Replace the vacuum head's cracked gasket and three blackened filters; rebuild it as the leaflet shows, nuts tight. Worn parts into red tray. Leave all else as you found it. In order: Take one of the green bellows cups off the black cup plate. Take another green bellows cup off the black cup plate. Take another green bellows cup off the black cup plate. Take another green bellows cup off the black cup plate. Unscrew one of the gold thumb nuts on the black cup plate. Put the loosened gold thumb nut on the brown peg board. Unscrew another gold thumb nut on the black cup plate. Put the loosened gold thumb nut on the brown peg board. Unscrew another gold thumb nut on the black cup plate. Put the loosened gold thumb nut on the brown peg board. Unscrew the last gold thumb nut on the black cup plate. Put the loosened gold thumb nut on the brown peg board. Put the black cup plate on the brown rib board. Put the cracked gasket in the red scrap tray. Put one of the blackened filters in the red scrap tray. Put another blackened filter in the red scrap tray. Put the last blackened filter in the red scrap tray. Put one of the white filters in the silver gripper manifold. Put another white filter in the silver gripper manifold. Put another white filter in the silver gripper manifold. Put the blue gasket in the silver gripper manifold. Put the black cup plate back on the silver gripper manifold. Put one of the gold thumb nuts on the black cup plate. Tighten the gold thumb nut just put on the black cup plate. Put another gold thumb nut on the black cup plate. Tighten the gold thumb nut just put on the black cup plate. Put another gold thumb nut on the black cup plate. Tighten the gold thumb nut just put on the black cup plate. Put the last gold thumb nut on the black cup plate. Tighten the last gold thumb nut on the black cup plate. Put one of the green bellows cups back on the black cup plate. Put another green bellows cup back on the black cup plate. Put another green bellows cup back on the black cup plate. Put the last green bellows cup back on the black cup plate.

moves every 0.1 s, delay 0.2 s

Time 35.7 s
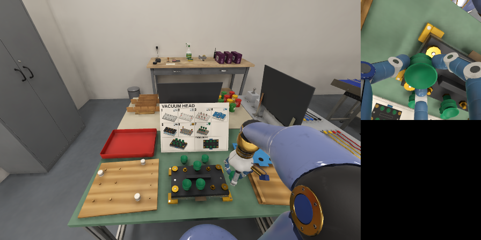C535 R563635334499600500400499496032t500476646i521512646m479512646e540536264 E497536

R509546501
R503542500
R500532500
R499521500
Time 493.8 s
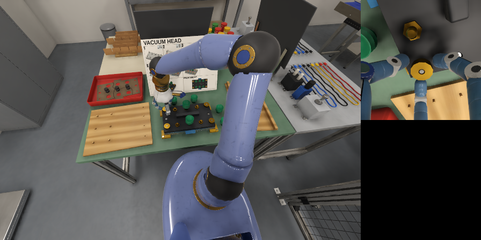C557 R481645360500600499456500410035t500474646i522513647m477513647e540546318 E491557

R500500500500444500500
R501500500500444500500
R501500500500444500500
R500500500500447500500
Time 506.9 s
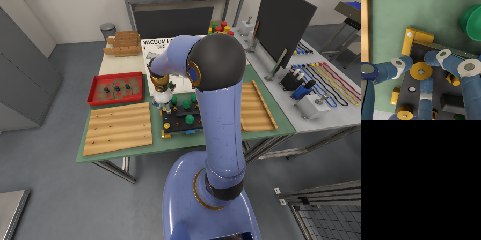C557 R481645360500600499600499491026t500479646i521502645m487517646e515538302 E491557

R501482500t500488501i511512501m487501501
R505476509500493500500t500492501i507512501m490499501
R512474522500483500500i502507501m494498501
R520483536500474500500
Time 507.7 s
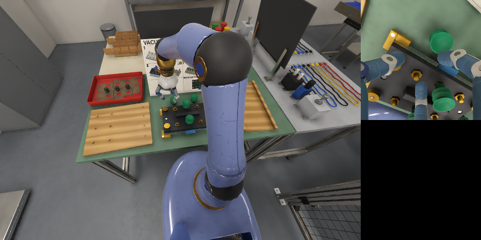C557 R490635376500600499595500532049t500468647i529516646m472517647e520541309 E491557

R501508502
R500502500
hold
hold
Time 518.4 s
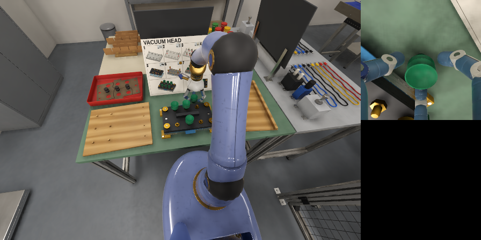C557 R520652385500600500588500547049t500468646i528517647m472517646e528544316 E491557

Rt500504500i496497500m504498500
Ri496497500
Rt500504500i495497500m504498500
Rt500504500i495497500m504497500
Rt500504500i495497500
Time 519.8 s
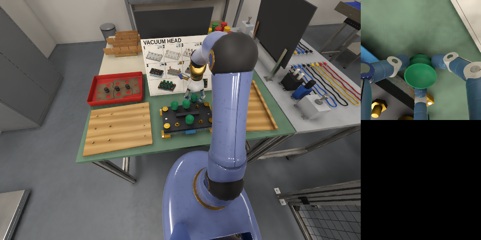C557 R520652385500600500588500547035t500475646i521512647m477513646e528544316 E491557

R501457495500480500500
R502451488500466499500
R504462471500460499500
R506481457499463500500
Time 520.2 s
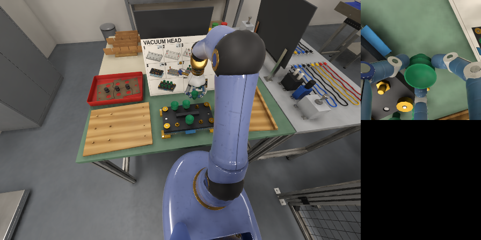C557 R521638383500600501577500564034t500475646i521512646m477513646e530539307 E491557

R506495460499474500500
R504502470499486500500
R502503484
hold
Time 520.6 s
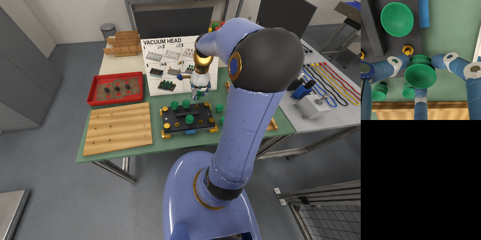C557 R523630368500600501540499592034t500475646i521512646m477513646e532533293 E491557

hold
hold
R499509499
R499516499
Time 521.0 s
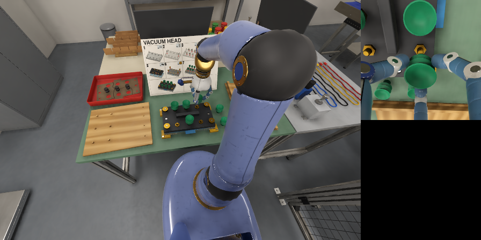C557 R523631365500600501538500592035t500475646i521512646m477513646e532532292 E491557

R499512500
R500504500
hold
hold
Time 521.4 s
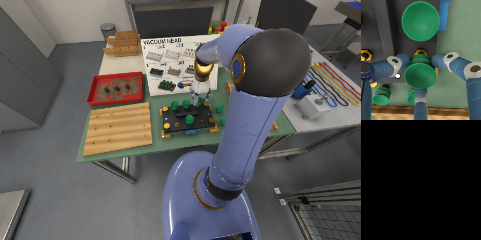C557 R523636365500600500538500592035t500475647i522512646m477513646e532533294 E491557

R500500500
R500502500
R500504500
R500505500
R500505500
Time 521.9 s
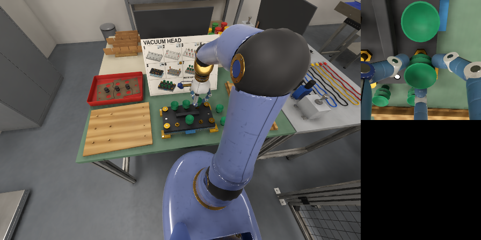C557 R523636365500600500538500592035t500475647i522512646m477513646e532533295 E491557

R500504500
R500504500
hold
hold
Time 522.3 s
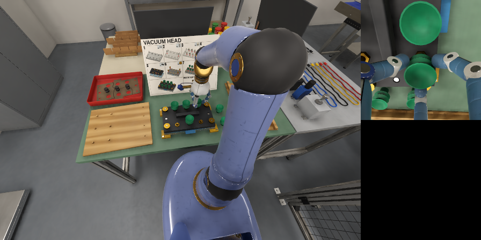C557 R523639365500600500538500592035t500475647i522512646m477513646e532533296 E491557

hold
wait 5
Rt500509496i489495496m511494496
Rt500519491i476488488m523487488
Rt500529484i465481476m535480476
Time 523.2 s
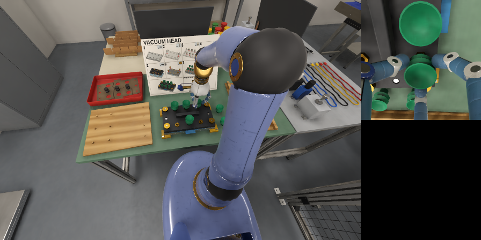C557 R523639365500600500538500592035t500475646i522512646m477513646e532533296 E491557

Rt500530483i463479473m537479473
R500500500
R500502500t500528484
R500505500
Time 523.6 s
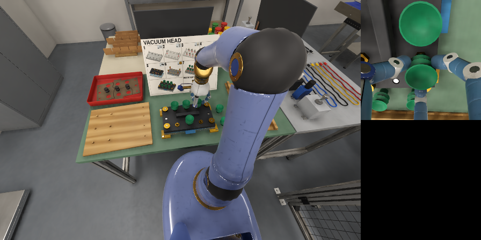C557 R523639365500600500538500592032t500477645i520512646m478513646e532533296 E491557

R500506500
R500508500
R500510500
R500511500
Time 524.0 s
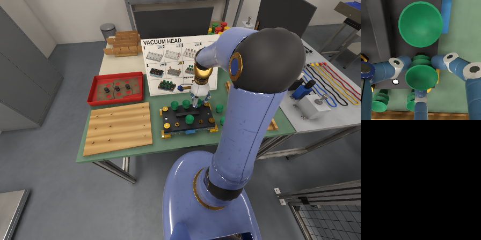C557 R523640365500600501538499592031t500478645i520512646m478513645e532534297 E491557

R500513501
R500514501
R500500501
hold
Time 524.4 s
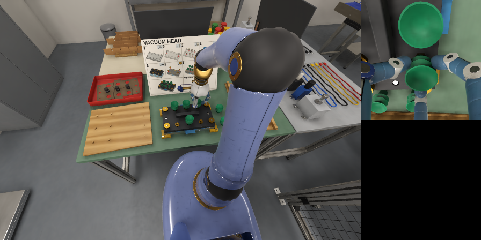C557 R523640366500600501538499592031t500477644i520512645m478513645e532534297 E491557

hold
hold
hold
hold
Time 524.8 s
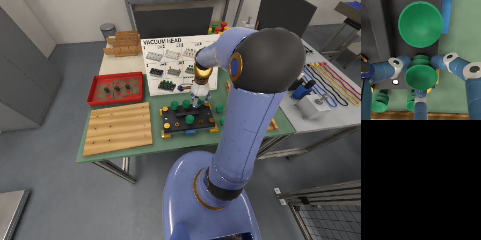C557 R523640365500600500538500592031t500477645i520512646m478512645e532534296 E491557

R500500500
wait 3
R500501500500501500500t500518492i476486486m524486487
R500501500500502500500t500503499i495497499m505497499
R500502500500502500500t500499500i500501500m499500500
R500502500500502500500t500499500i501501500m499500500
R500501500t500499500i501501500m499500500
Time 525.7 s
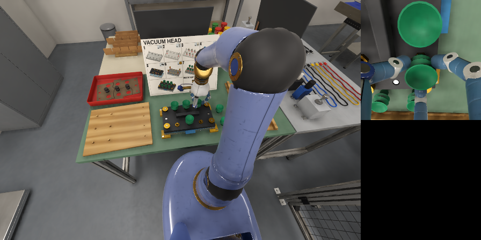C557 R523640365500600500540500592034t500476645i521512646m477513646e532534296 E491557

Rt500498500i501501500m499501500
R500499500t500494500i506504500m496502500
R500497500t500492501i507504500m495503500
R500489500t500495501i505503500m496502500
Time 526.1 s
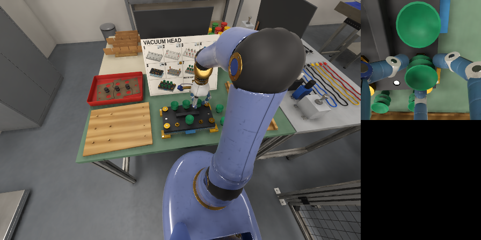C557 R523640365500600500541500591040t500473645i524514646m475514646e532534296 E491557

R502481499m499501500
R511477494
R523477487
R537485479t500499500
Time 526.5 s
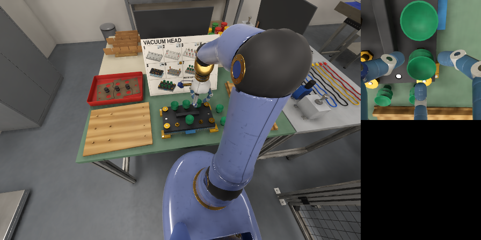C557 R525633364500600501541499591049t500468646i529517647m471516646e532532291 E491557

R547495474499499499500
R551500471499498499500
R551502471
R543511476499499500500
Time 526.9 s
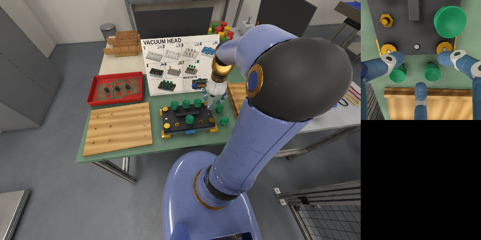C557 R543629353500600501540499592050t500467646i529517647m472516646e535530280 E491557

R534522481
R519526489499499499500
R507524496
R501515499
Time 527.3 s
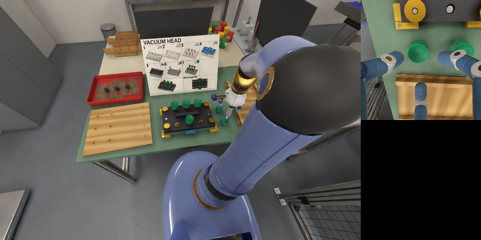C557 R558636345499600500539500592050t500467646i529517647m472516646e537530280 E491557

hold
hold
hold
R500507501
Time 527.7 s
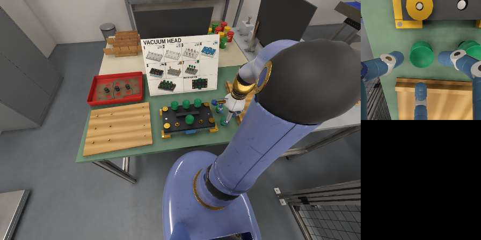C557 R558640345500600500539500592050t500467646i529517647m472516646e537530282 E491557

R499515502t500504499i494497498m505497499
R499519502t500501500i499500500m500500501
R500519500t500505499i493496498m507496498
R500517500t500499501i502501501m498501501
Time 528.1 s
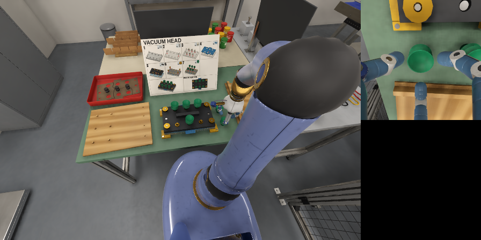C557 R558646345500600500539500592045t500469646i526515646m474515646e538531286 E491557

R500515500
R500508500
R500502500
hold
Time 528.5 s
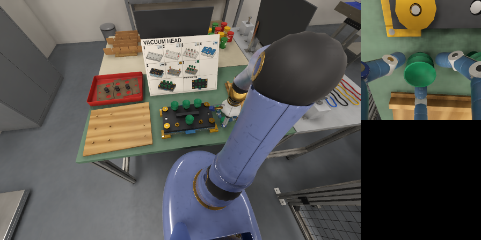C557 R558652345500600500539500592047t500468647i527516646m473516647e539532290 E491557

R500500500i501500500
Rt500503500i498498500m503498500
Rt500505500i496497500m505497500
Rt500505500
Rt500505500i496498500m505497500
Rt500505500i496498500m505497500
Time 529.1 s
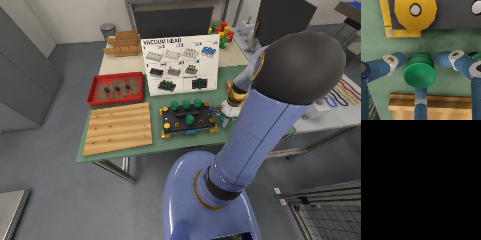C557 R558652345500600500539500592041t500471647i525514647m475514647e539532290 E491557

Rt500500499i496498500m501500500
Rt500501499i499500500m502499499
Rt500505498i496498498m506496497
hold
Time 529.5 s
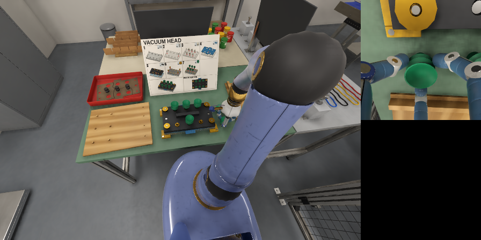C557 R558652345500600500539500592037t500473646i522513647m477513647e539532290 E491557

hold
R500487500t500504499
R499472500
R496458499
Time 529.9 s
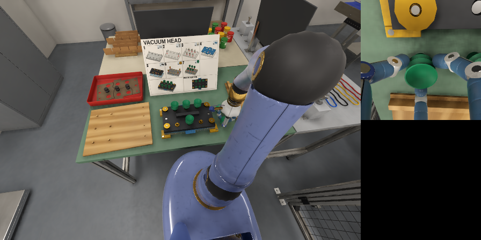C557 R558650345500600500539500592034t500475646i522513646m478513647e538532288 E491557

R489452498
R470462496
R452481494
R445493494
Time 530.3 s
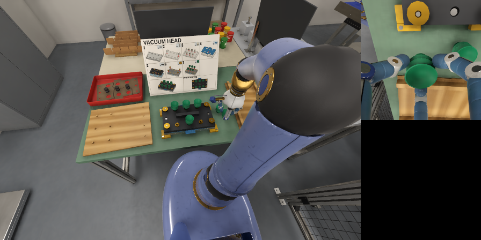C557 R551632345500600501539499592034t500475646i522513646m478512646e535529275 E491557

R449499494
R459502494
R471504496
R485503498
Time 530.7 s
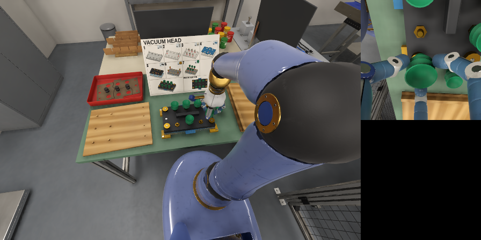C557 R530630342501600500539500592034t500475646i522513646m479512646e533529270 E491557

hold
R499500500
hold
R499501500
